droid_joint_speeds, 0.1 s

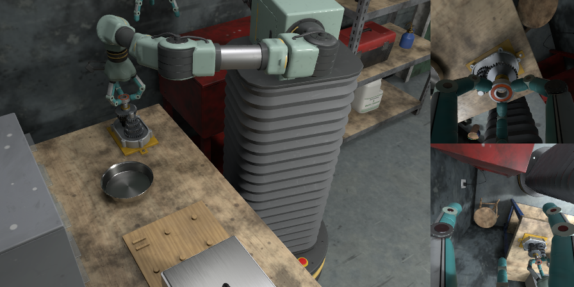R joints -21 128 27 116 -85 90 102, 388 -351 1187, 0 0 -100, 0 100 0, 142, tips 0 -82 147, 71 41 147, -71 41 147. L joints 95 2 -98 69 -114 101 -37, 547 -48 1035, 1 0 -100, 30 -95 0, 34, tips 0 24 132, 22 -13 132, -21 -13 132. Torso joints 445. Base. Camera 565 1104 1812, -20 -73 -65, -97 26 1

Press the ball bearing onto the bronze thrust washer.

[0.00, 0.00, 0.00, 0.00, 0.00, 0.00, -0.01, 0.00, 0.000, 0.000, 0.000, 0.000, 0.000, 0.000, 0.000, 0.000, 0.000, -0.01, 0.01, 0.00, 0.02, -0.01, -0.01, 0.01, 0.86, 0.000, 0.000, 0.000, 0.000, 0.000, 0.000, 0.000, 0.000, 0.000, 0.000, 0.000, 0.000, 0.00]
